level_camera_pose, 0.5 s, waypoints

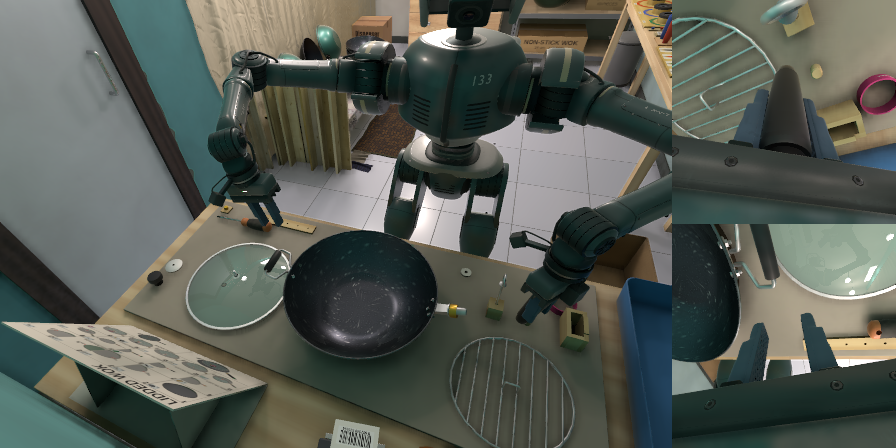R -214 574 621, 22 97 -8, -90 24 37, 34. L 325 640 380, -10 99 -4, 87 11 48, 31. Base. Camera 748, -7 69 72, 100 10 0
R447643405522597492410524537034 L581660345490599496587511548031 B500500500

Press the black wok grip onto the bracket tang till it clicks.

R444651388531594486413534536034 L575658343452586515564524573000
